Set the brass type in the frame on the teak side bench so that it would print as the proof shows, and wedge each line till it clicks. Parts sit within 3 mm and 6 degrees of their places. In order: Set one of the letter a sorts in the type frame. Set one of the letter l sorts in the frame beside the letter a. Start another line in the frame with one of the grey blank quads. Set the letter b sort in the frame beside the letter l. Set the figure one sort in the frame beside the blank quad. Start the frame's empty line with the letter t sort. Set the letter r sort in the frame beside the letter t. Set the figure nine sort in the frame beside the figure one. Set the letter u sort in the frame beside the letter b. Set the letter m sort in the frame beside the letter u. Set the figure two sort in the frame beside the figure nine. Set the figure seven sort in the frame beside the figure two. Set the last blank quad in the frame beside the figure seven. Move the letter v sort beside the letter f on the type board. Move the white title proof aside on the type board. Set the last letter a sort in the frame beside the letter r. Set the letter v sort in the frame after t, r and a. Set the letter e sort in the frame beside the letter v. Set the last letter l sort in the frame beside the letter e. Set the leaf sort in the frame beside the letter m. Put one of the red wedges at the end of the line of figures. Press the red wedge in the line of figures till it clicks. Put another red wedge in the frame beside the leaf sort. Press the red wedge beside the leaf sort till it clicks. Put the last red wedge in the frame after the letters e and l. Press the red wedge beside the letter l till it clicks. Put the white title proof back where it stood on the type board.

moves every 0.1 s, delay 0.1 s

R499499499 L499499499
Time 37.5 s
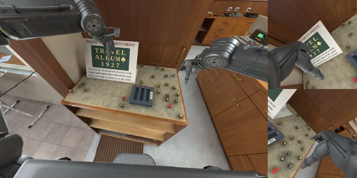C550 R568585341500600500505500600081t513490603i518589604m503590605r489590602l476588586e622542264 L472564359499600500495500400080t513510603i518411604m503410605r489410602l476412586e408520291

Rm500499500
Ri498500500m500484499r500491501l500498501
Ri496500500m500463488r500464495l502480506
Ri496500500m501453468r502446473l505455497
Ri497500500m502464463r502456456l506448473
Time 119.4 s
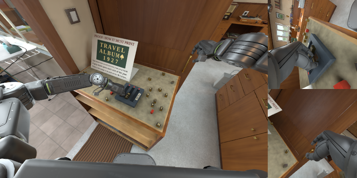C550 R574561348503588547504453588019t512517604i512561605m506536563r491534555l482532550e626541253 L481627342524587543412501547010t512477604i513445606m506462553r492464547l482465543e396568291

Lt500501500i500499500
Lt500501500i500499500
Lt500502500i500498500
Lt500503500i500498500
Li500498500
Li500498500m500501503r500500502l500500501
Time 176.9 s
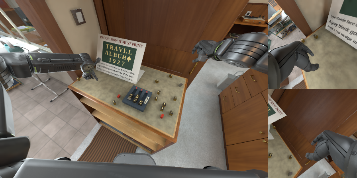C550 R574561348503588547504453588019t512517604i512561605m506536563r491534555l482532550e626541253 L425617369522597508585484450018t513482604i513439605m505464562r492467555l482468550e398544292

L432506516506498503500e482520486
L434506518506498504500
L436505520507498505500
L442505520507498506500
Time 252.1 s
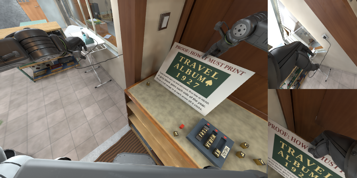C550 R602571366464592515571517568000t514533602i518542605m502540604r489540602l477540592e617535269 L441560354503588547496547412019t512483605i512439606m505463562r492466555l482467550e379540265

R470484475500500499500
R468485474
R470486475
R474486478500500500500t504535477i497474484r500497498e501491492
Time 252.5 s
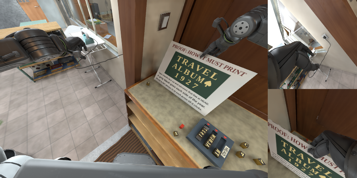C550 R592567359465592516571516568000t514531603i518541605m503540604r490539602l477540592e619534265 L441560354503588547496547412019t512483605i512439606m505463562r492466555l482467550e379540265

R481483484e498487494
R487478489e495483497
R493473494e494483498
R497470496e493482499
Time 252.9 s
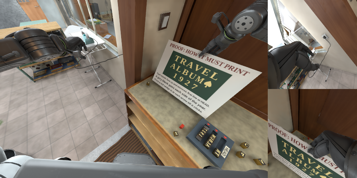C550 R587561355465592516571516568000t513531603i517541605m503539604r489538601l477540592e618529263 L441560354503588547496547412019t512483605i512439606m505463562r492466555l482467550e379540265

R499472498e492483500
R500478499e493485500
R500486499e495490500
hold
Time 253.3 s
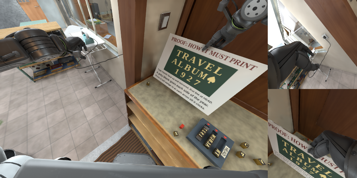C550 R587554355465592515571516568000t513531603i517541605m503539604r489539602l477540592e616525263 L441560354503588547496547412019t512483605i512439606m505463562r492466555l482467550e379540265

R500496498m502489492r501498499
hold
hold
hold
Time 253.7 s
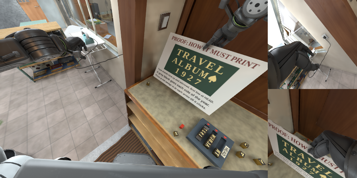C550 R587553355465592515571516568000t513531603i517541605m503539603r490539602l477540592e616524263 L441560354503588547496547412019t512483605i512439606m505463562r492466555l482467550e379540265

B498498500
B492493500
B483486500
B474479500
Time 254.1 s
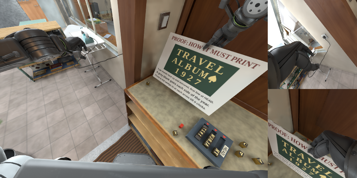C550 R587553354465592515571516568000t513531603i517541605m503539603r490539602l477540592e617524261 L441561354503588547496547412019t512483605i512439606m505463562r492466555l482467550e380540263

B466472500
B460466500
B454462500
Rm502488492r500499500 B451459500
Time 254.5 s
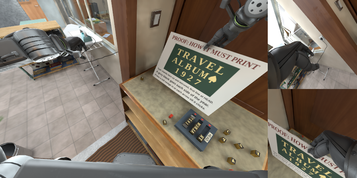C550 R587553354465592516571516568000t513531603i517541605m503539603r490539602l477540592e616524262 L441560354503588547496547412019t512483605i512439606m505463562r492466555l482467550e379540264

B448457500
B448456501
B449457501
B452460500
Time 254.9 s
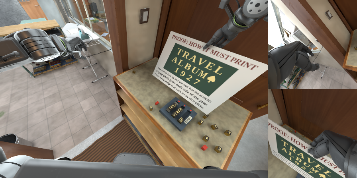C550 R587553355465592516571516568000t513531603i517541605m503540604r490539602l477540592e616524263 L441560354503588547496547412019t512483605i512439606m505463562r492466555l482467550e379540265

B456464500
B462468500
B470474500
B478481500
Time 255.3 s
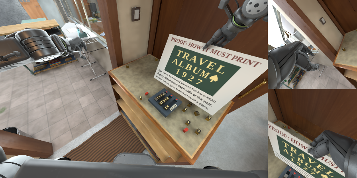C550 R587553355464592516571516568000t513531603i517541605m503539604r490539602l477540592e615524264 L440560355502588547496547412019t512483605i512439606m505463562r492466555l482467550e379540266

B486489500
hold
hold
hold
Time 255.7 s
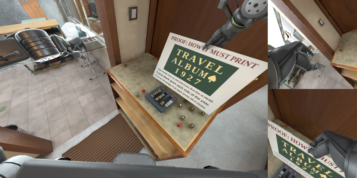C550 R587553355465592515571516568000t513531603i517541605m503539604r490539602l477540592e615524264 L440560355502588547496547412019t512483605i512439606m505463562r492466555l482467550e379540265

hold
Rt504535478i497474483m501487491r500498499
hold
hold
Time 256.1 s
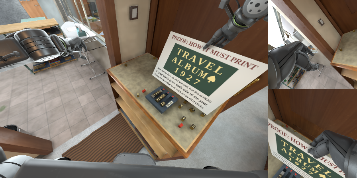C550 R587553355465592516571516568000t513531603i518540605m504539604r489539602l477540592e616524263 L441560354503588547496547412019t512483605i512439606m505463562r492466555l482467550e379540265

hold
hold
hold
hold
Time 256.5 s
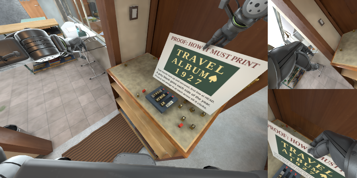C550 R587553355465592515571516568000t513531603i518540605m504539603r489539602l477540592e616524263 L441560354503588547496547412019t512483605i512439606m505463562r492466555l482467550e379540265

R510498501
R520498505
R528499511
R528499514500501500500
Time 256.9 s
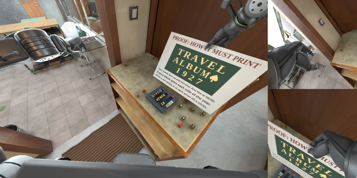C550 R592553357464592515571516568000t513531603i518540605m504539603r489539602l477540592e617525263 L441560354503588547496547412019t512483605i512439606m505463562r492466555l482467550e379540265

R521499511
hold
hold
hold
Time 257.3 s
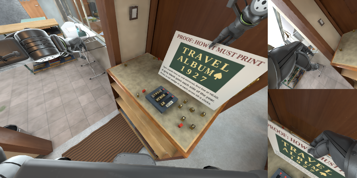C550 R597553360465592515572516568000t513531603i518540605m504539603r489539602l477540592e616526264 L441560354503588547496547412019t512483605i512439606m505463562r492466555l482467550e379540264

hold
hold
R502504501500501500500
R504509503500502500500
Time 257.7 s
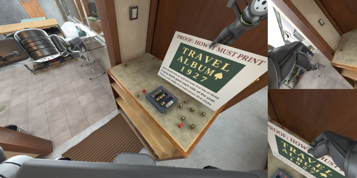C550 R597553360465592516572516568000t513531603i518540605m504539603r489539602l477540592e616526265 L441560354503588547496547412019t512483605i512439606m505463562r492466555l482467550e379540265

R506513504500503500500
R507515504499504500500
R505519503
R503522501e501505502
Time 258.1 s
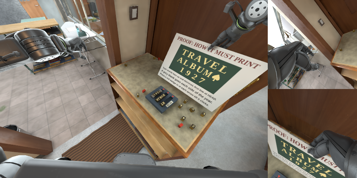C550 R599558362465592516574517565000t513531603i518540605m504539603r489539602l477540592e616528266 L441560354503588547496547412019t512483605i512439606m505463562r492466555l482467550e379540265

R503522501e501504501
R506518503e501506502
R514515510e498506508
R522514516e495507513
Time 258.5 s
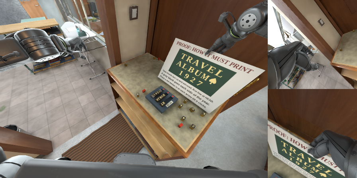C550 R601565363465592516575517564000t513531603i518540605m504539603r489539602l477540592e617529266 L441560354503588547496547412019t512483605i512439606m505463562r492466555l482467550e379540265

R529514521500500501500
R531515523
R529516521
R525516518500500500500
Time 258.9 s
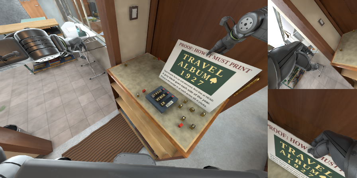C550 R610570371464592516574518565000t513531603i518540605m504539603r489539602l477540592e614532272 L441560354503588547496547412019t512483605i512439606m505463562r492466555l482467550e379540265

R518514513
R512510508
R506506504
Rt503535478m501486490
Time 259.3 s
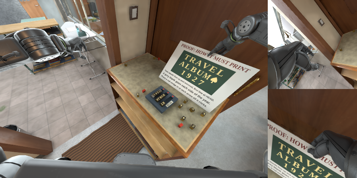C550 R616573374464592515574518565000t514531603i518541605m504539603r489539602l477540592e612534276 L441560354503588547496547412019t512483605i512439606m505463562r492466555l482467550e379540265

hold
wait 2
R500503499t501529485i498479488m501490493r500499500
Rt500510497i499493497m500496498r500499500
Rt500499500i500501500m500501500r500501500l500501500
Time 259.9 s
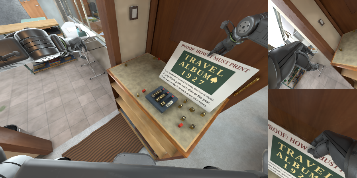C550 R616573375464592516574518565000t513530603i517541605m503539603r489538602l477540592e613535276 L441560354503588547496547412019t512483605i512439606m505463562r492466555l482467550e379540265

Rt500499500i500501500r500502500l500502500
Rt500499500i500502500m500502500r500503500l500503500
Rt500499500i500502500m500503500r500503500l500503500
Rt500496500i500507500m500508501r500508500l500507500
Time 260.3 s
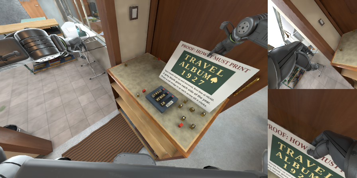C550 R616574375464592516574518565003t514527604i517543605m503541604r489541602l477542591e613535276 L441560354503588547496547412019t512483605i512439606m505463562r492466555l482467550e379540265

Rt499490500i500514500m500514501r500513500l498516501
Rt499483500i500519500m500516501r499521500l499520500
Ri500516501m500515501r500517500l500516500
Rt500494500i500509500m500511500r501512500l501510500
